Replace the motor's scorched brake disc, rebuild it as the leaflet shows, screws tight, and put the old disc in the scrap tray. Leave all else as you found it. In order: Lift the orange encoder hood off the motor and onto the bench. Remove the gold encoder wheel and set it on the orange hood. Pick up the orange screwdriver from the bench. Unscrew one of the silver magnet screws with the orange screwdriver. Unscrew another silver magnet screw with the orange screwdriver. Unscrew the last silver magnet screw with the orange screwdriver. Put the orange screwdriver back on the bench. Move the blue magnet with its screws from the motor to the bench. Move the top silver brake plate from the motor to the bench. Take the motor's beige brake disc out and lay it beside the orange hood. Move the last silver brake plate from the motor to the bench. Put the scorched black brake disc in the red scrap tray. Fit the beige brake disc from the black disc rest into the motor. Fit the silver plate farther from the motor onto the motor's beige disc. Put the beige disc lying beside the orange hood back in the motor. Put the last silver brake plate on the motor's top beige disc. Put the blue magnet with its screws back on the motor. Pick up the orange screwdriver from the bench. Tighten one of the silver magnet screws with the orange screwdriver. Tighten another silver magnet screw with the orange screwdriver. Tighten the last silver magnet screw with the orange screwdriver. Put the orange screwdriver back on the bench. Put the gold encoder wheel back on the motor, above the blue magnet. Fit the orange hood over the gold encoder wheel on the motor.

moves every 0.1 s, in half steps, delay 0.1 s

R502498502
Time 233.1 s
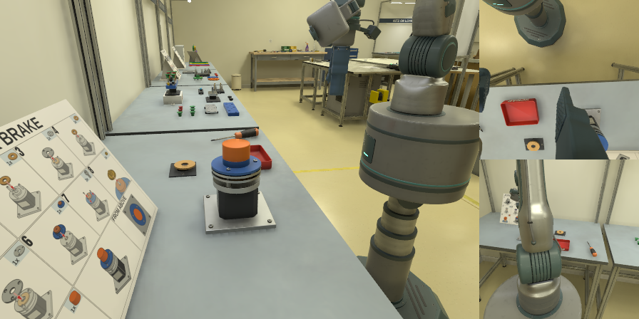C522 R560532432500600500480500402090e626415477

B500504500
B499513500
B499526500
B498538500
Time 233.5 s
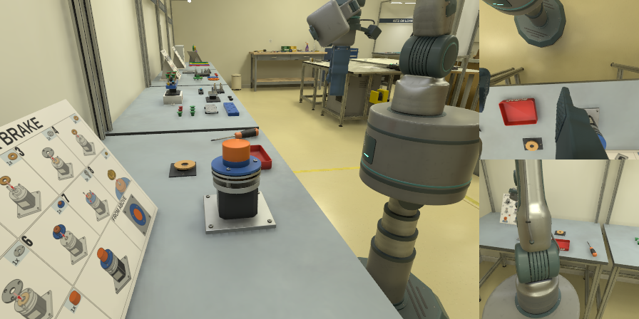C522 R559531427500600499480499402090e625415472

B497548500
B497556500
B497561501
B497563501
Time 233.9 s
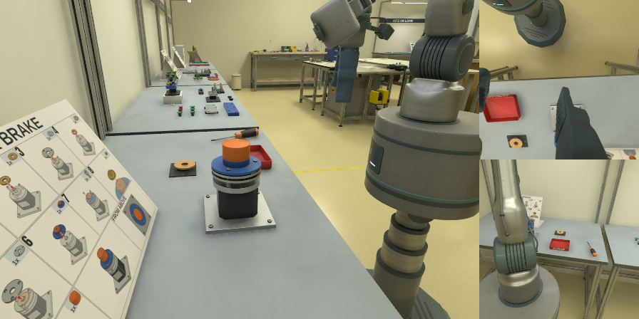C522 R556532403500600500480500402090e621415448

B497563500
B497559500
B497552500
B498543500
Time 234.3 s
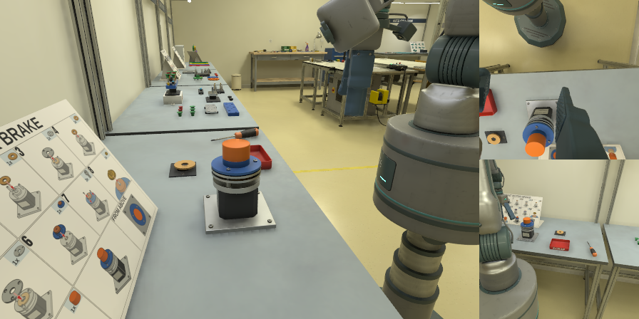C522 R552532377500600500480500402090e618415423

B498532500
B499519501
hold
hold
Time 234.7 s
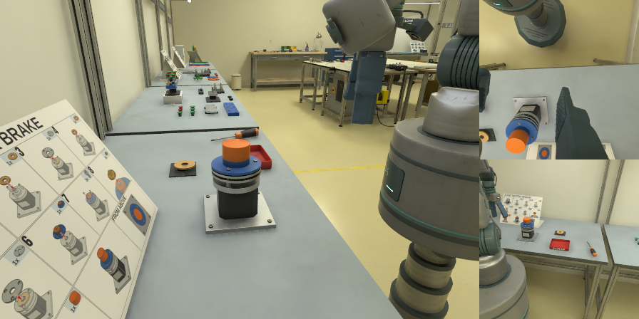C522 R551532368500600500480500402090e617415414

hold
hold
R496504509506490501488
R489510525513476502500
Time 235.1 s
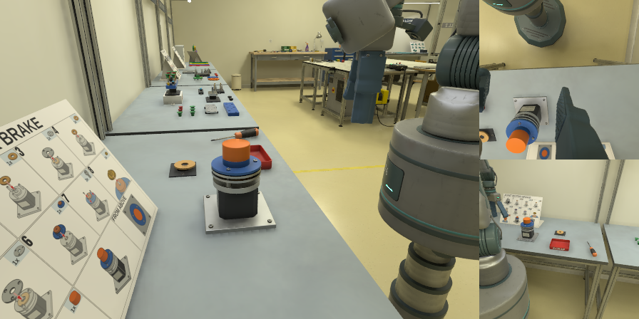C522 R550532369500600502483501401090e616415414

R479516541518462500500
R472520552525448501500
R463520560533438500500
R458520565536432497500
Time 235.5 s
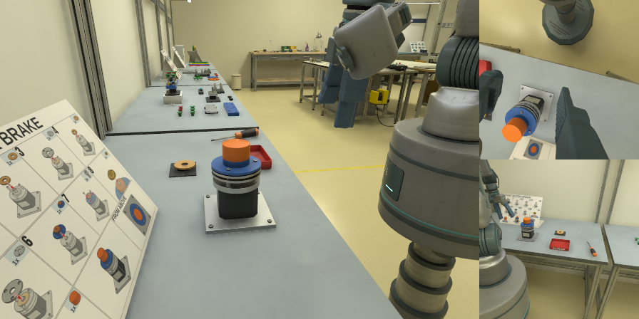C522 R544537380496598519520519404078e610417411

R454518564537430493500
R450514565539430490500
R447508561541430490500
R446504556542430488500
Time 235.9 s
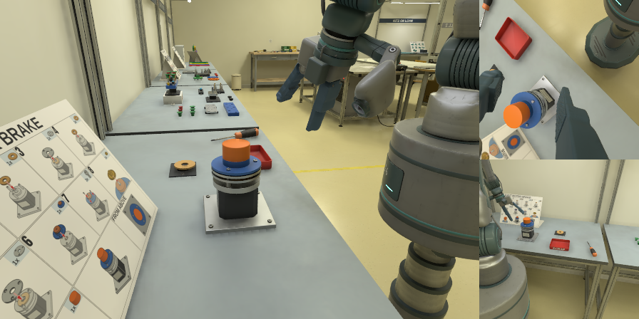C522 R532541393486590542566540436078e603421406

R443502550544432483500
R440500546545434481500
R437498543545436481500
R438494537547436481500
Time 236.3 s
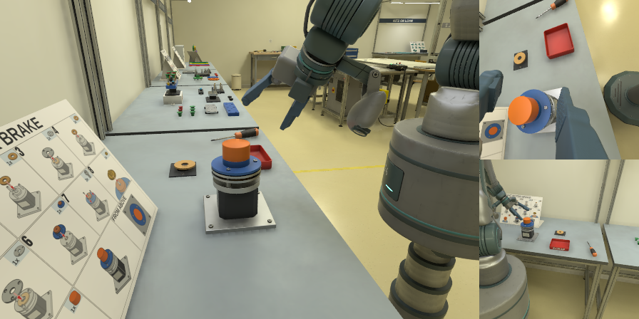C522 R519542403473576559591540491078e595426402

R436492529549438478500
R435492523550440476500
R438494516548444476500
R445494509545450479500
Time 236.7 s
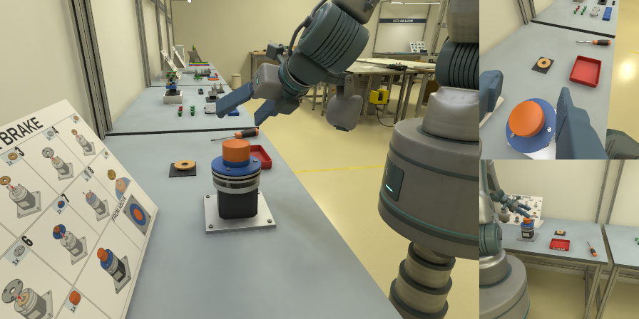C522 R505541408456560567589516543078e588431398

R458492504536462485500
R472494503525476491500
R488496502511488496500
R498496500504496499500
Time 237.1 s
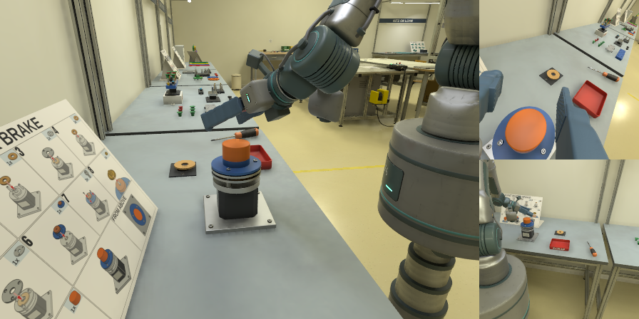C522 R498540409448551568579498562078e584434396

hold
hold
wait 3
R505496503
R505494503
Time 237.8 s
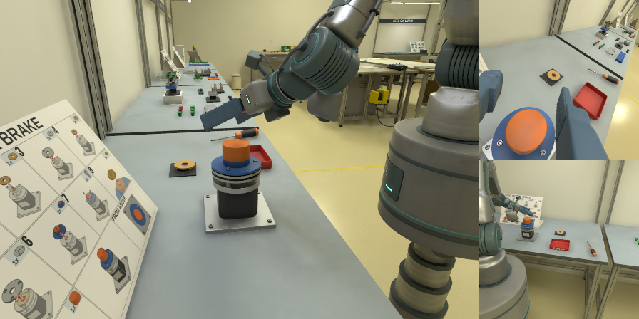C522 R498540409447550568578498562078e584434396

hold
hold
hold
R507514496
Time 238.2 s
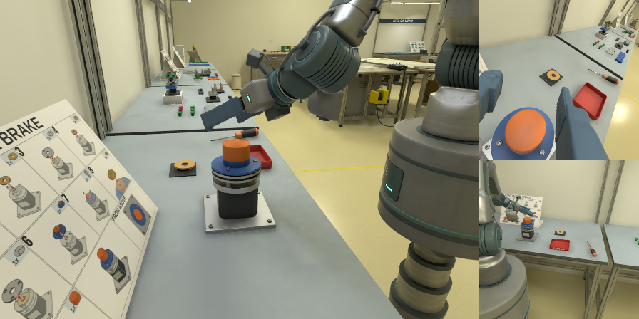C522 R498540409447550568578498562078e584434396

R510532490
R508546488
R505550493
R502542498
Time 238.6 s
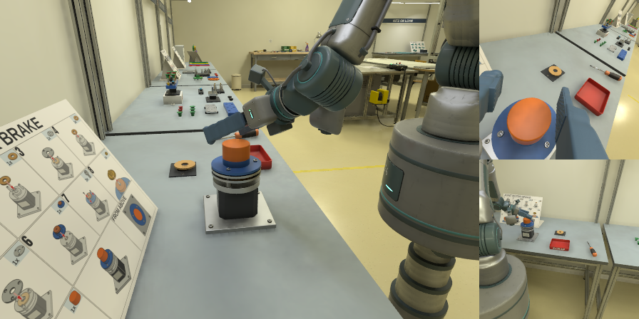C522 R499549407447550569579498562078e580439392

R502530500
R502516502
hold
hold
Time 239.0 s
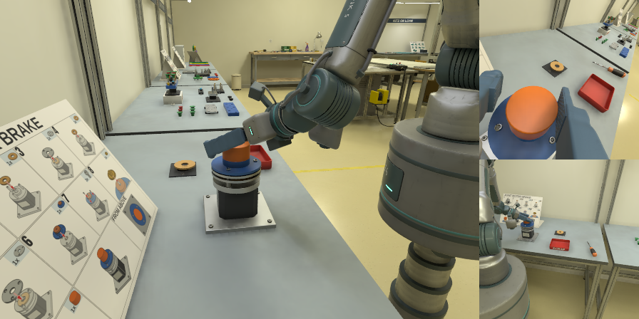C522 R499554406447550568578498562078e578442390

hold
R502498502500500500460
R502498502500500500460
R502496502500500500460
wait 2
R502498502500500502460
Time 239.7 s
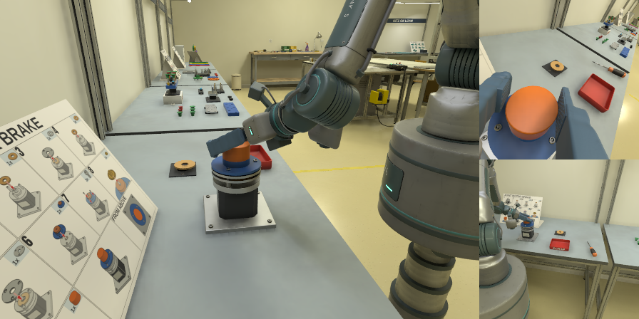C522 R499554406447550568578498562062e578442390

R502498502500500502490
R502498502500500500490
R500498500500500500490
R495496495
R493492495
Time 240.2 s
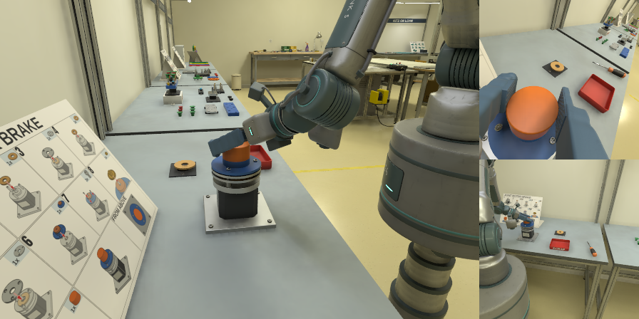C522 R499554406447550569578498562062e578442390

R495484497
R498468498
R502456502
R505440507
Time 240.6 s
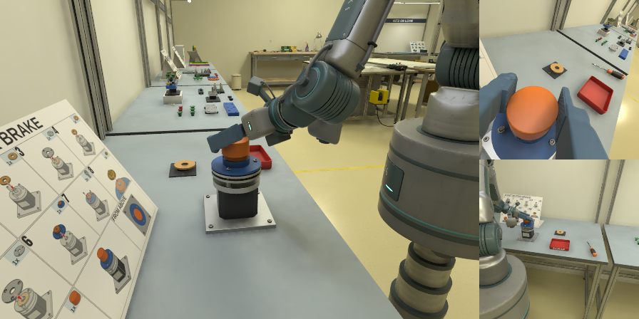C522 R498549406447550569578498562062e580439392

R505422517500500502500
R502432542503500504500
R502470581507502505500
R506516601507502505500
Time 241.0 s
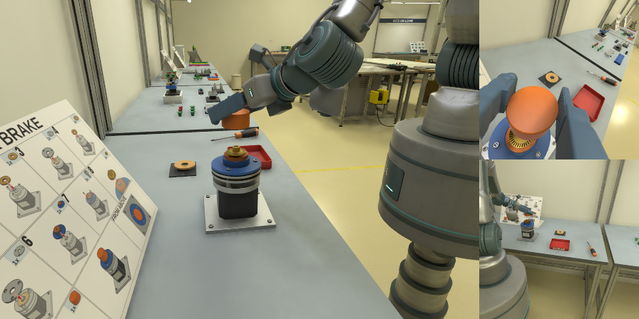C522 R499537415446547570578498562062e585432400

R513552597505502503500
R525574585502500502500
R531588573500498500500
R533596563498498498500
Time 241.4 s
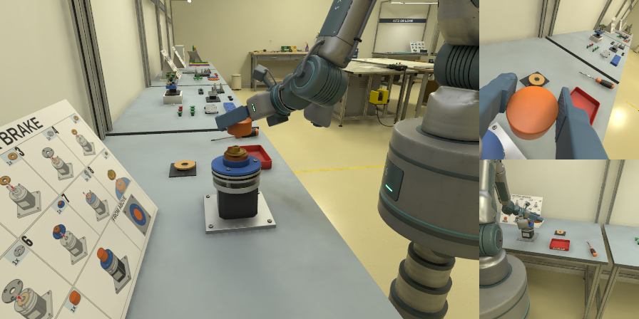C522 R502552434445545570578498562062e576437404

R536600556495500497500
R534602546493500495500
R531602535493500495500
R523592522
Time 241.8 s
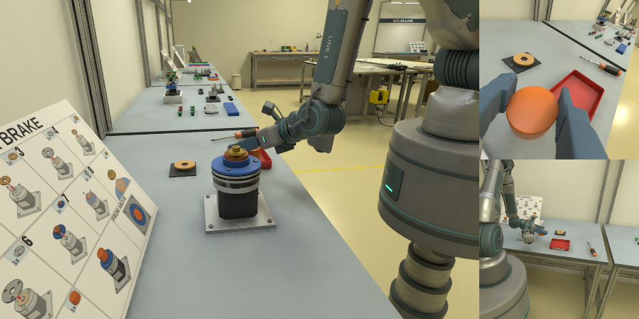C522 R509575445446549569578499562062e563450406

R512574510
R505554503
R504534501
R502518502
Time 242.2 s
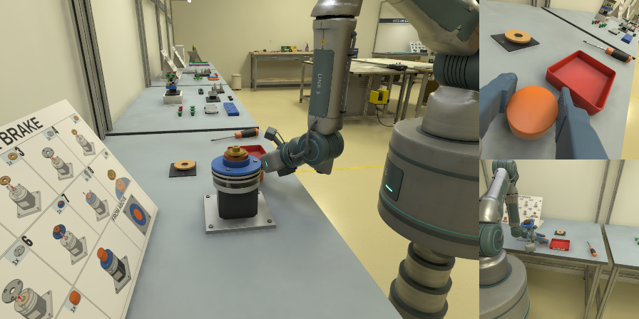C522 R510588446447549569578498562062e555462404

R502506502
hold
hold
R502498502
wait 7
R502498502500500500514
hold
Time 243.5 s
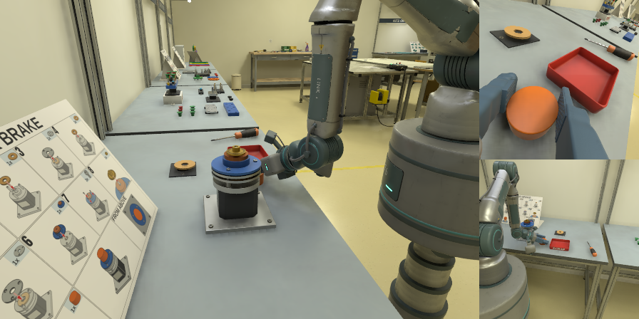C522 R510589446447550568578498562062e555462404

hold
hold
hold
hold
R502492502
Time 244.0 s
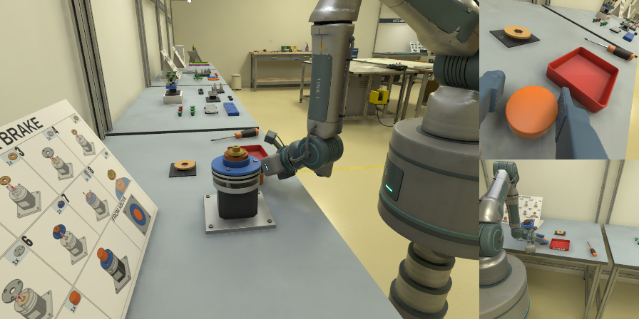C522 R510589446447550568578498562076e555462404

R505478503
R507458503
R502430502
R495408493502500502500
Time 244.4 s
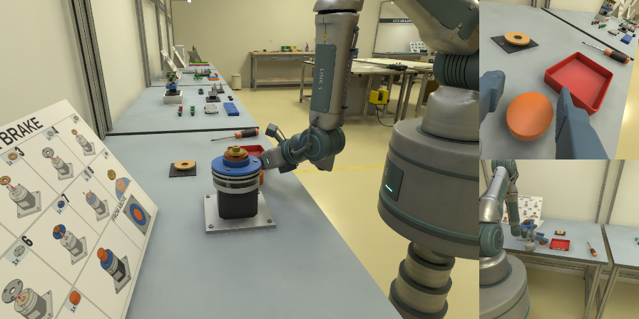C522 R510580446446550568578498562076e560454406

R479394478507498507500
R466392460510498510500
R457398445513498512500
R454408434515498513500
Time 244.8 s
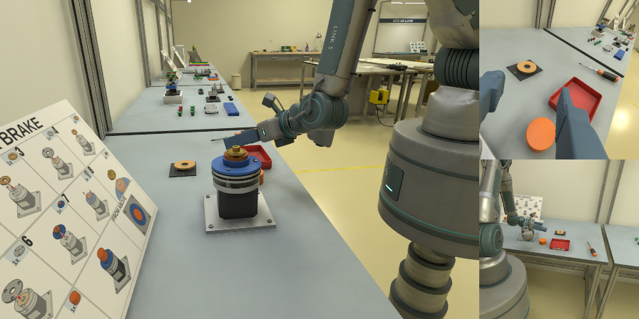C522 R504558438443542570577499564076e572441404

R455426415518498517500
R460446402518500517500
R473466395515502515500
R486476399513502514500
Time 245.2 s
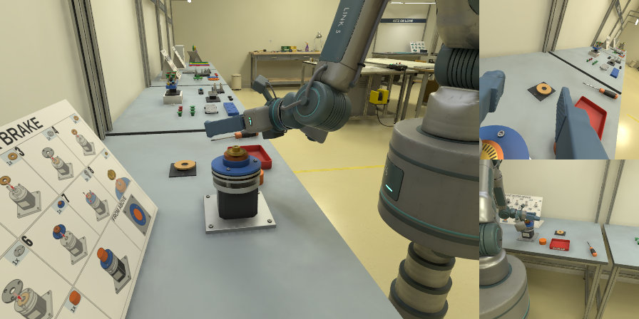C522 R495546417439527575578500563076e574444392

R497480421510502508500
R503484451507500505500
R502490479503500504500
R501496496
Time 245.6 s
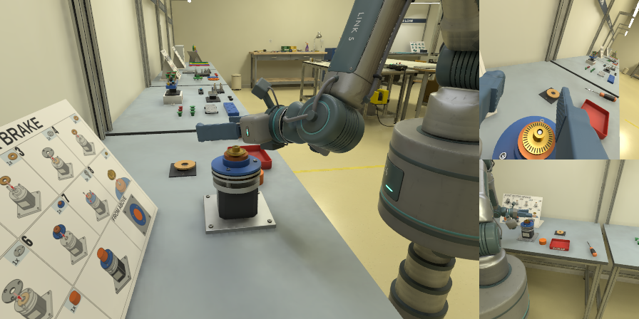C522 R495543405439521577578500562076e575448384

hold
hold
R502500502500500500460
R502510502500500500460
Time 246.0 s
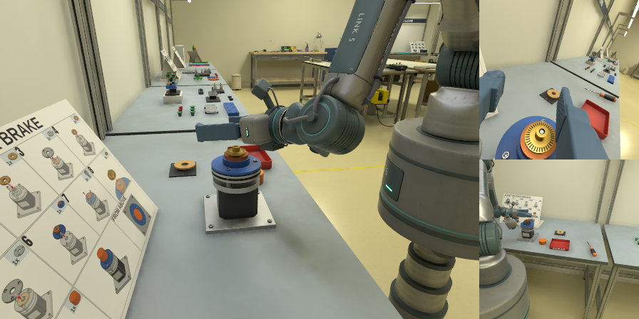C522 R495543404439521577578500562076e575449384

R502520502500500500460
R500526502
R500526500500498500464
R500524500
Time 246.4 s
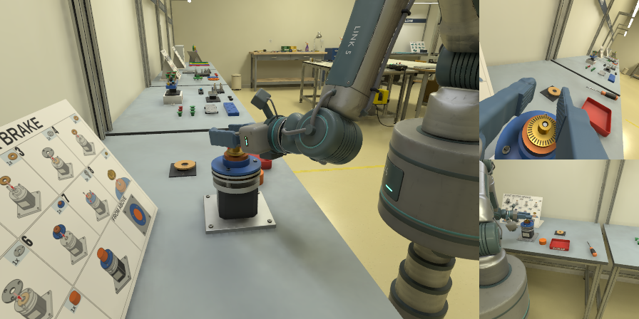C522 R494549404439521577578500562022e573453382

R502518500
R502508502
hold
hold
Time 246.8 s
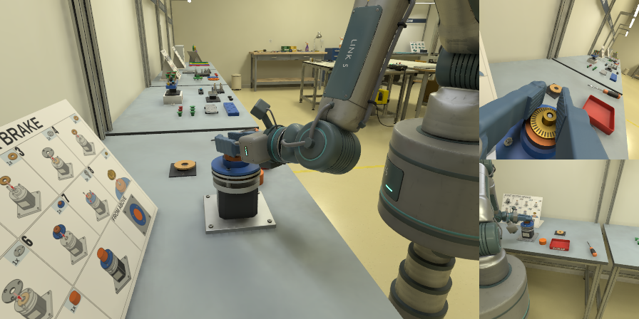C522 R494552404439521576578500563021e571455381

hold
R502498502500500500479
hold
hold
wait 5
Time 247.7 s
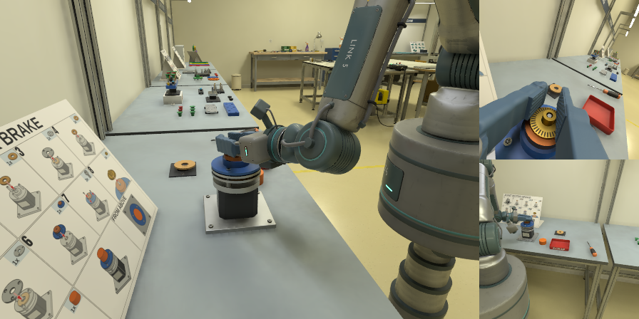C522 R494551404439520576578500563009e571455381

hold
hold
R504500499
R497500494498500500500
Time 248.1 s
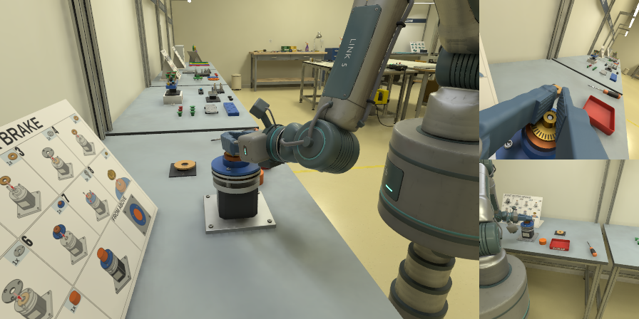C522 R494551404439520577578500562006e571455381

R497494494
R497486494
R500472498
R504460501
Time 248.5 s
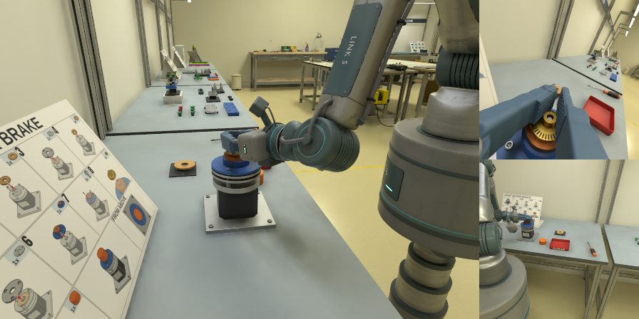C522 R493549404439521576578500563005e572453382

R511452512500502502500
R519448533
R530468557502500502500
R548504578505502503500
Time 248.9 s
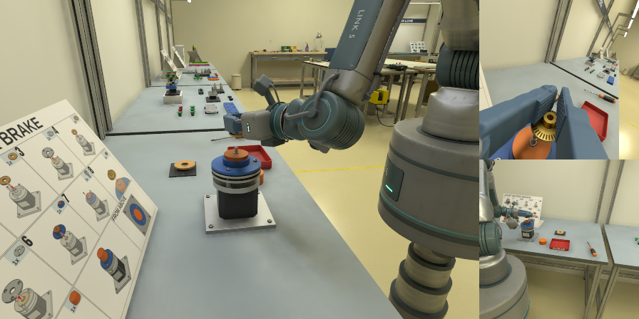C522 R497540410439520576578500562005e576445387

R562532586
R566544585
R555554585
R535566583500500498500
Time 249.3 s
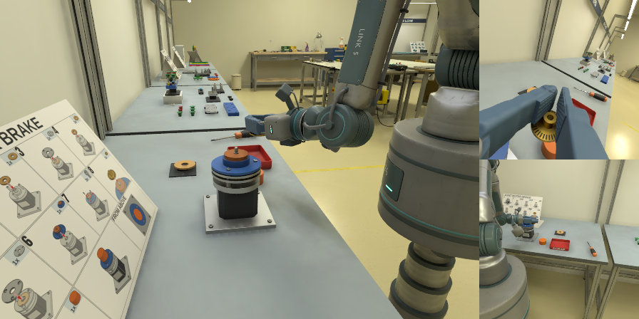C522 R509550429439518577578500562005e572447392

R506576574497500496500
R477580562495500497500
R470572543
R480558524498500498500
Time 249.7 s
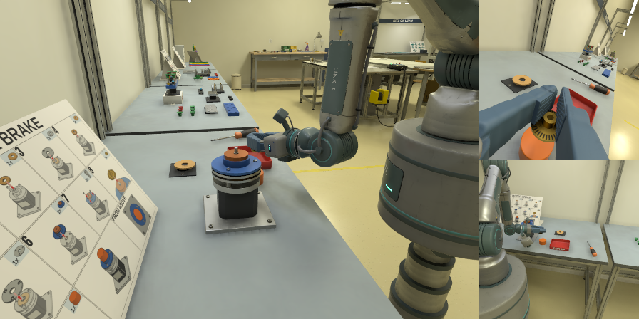C522 R506567442439520577578500562005e558460397

R494538509
R500516502
hold
R502496502498500500500
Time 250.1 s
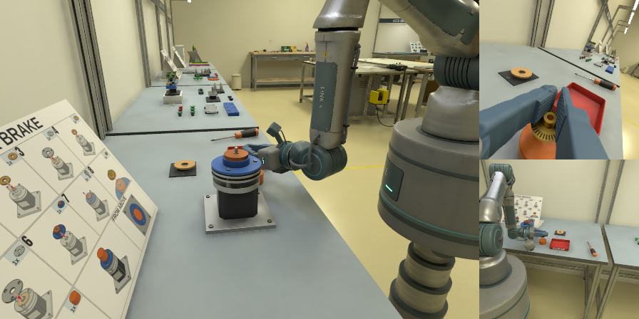C522 R505573443439520577578500562005e555465398

hold
hold
R500518500
R498536500
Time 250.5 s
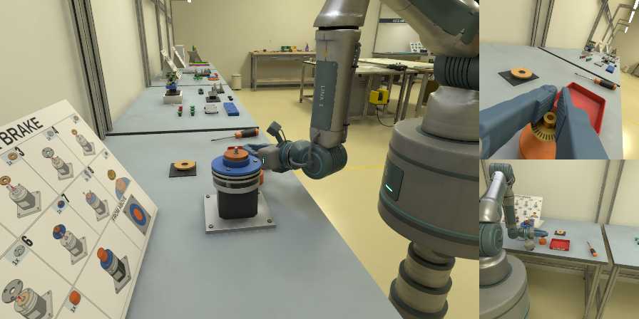C522 R505574443439521577578500562005e555466398

R500538500
R502528502
R502514502
R502504502
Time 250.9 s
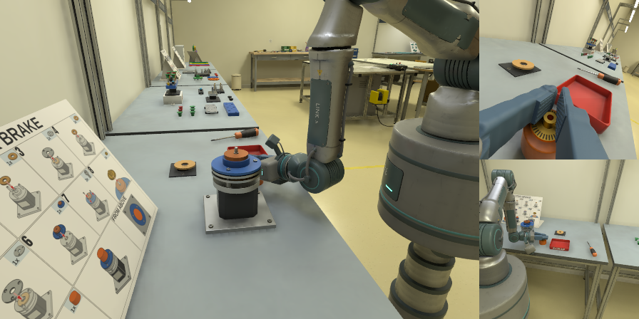C522 R505581443439520577578500562005e552473396

hold
hold
R502498502
R502500502
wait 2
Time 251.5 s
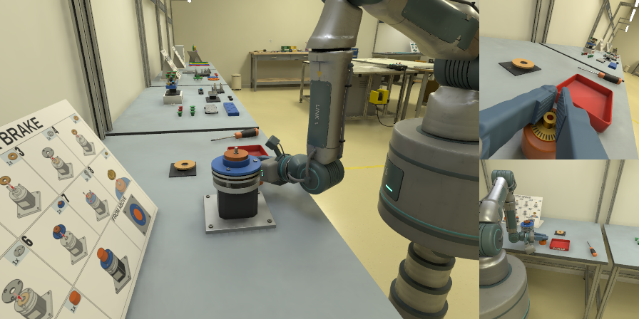C522 R505581443439521577578500562005e552473397

R502498502
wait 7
R502498502500500500540
R502498502500500500540
R502498502500500500540
R502498502500500500540
R502500502500500500529
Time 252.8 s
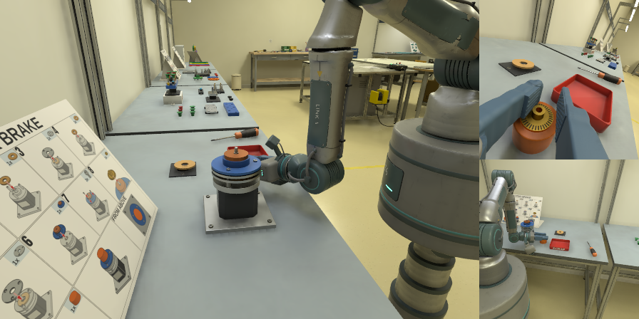C522 R505581443439521577578501562046e552473397

hold
R502494502
R505476503
R506456509500502498500
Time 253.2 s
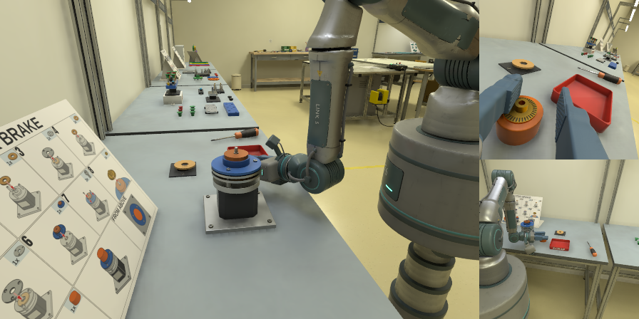C522 R505579444439521577578501562055e553471397

R506438529499510496500
R507436556497522494500
R511454589491538494500
R518476611486550493500
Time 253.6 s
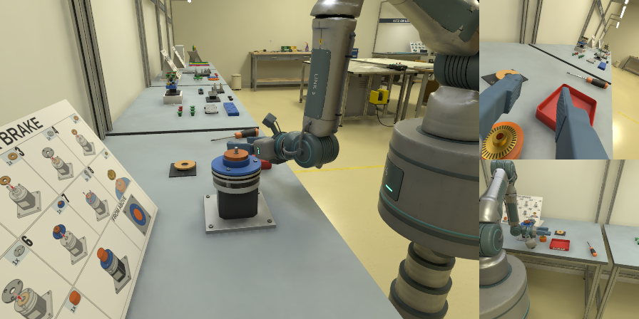C522 R506568455453526585587499549055e557458406

R524490613482556491500
R533496604478556492500
R537500595476554494500
R539506586473554497500
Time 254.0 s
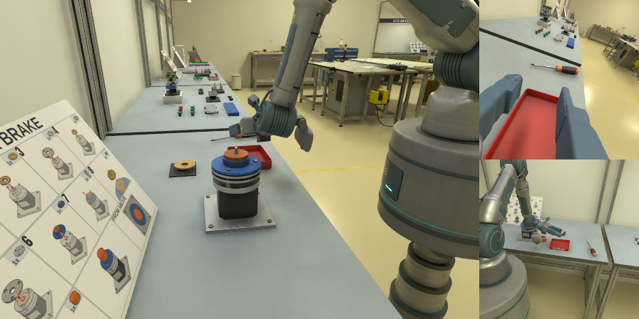C522 R512567478492541591600498509055e557453423

R537512574468554502500
R535514564467552507500
R531518555465550509500
R524522548462548514500
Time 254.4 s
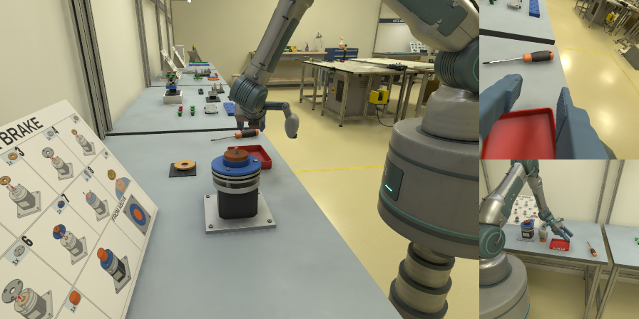C522 R519571493524563574595498470055e558452439

R513522544461548522500
R505522544465548527500
R495520546466546533500
R485516550467544539500
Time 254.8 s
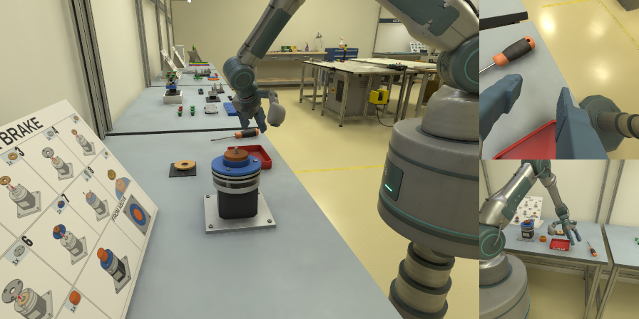C522 R520576503531585543579502438055e562451455

R477510560470542547500
R475504570475542550500
R478494576483538548500
R484488574490532543500
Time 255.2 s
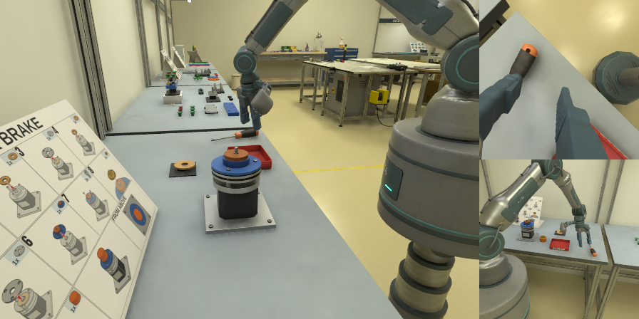C522 R515577518508598519553512416055e571449470

R491488559494522534500
R498490539498514523500
R499494516
R500496502501502504500
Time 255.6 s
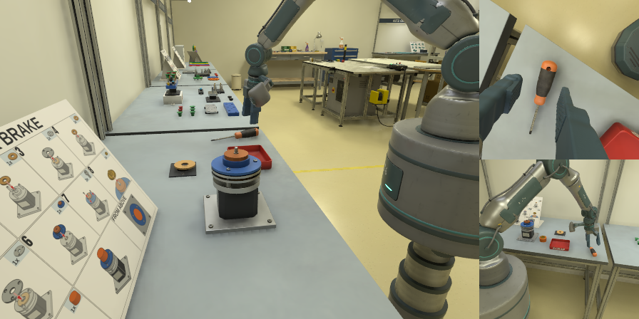C522 R513576528493599516540517410055e576448476

hold
hold
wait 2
R501496496
R501496494
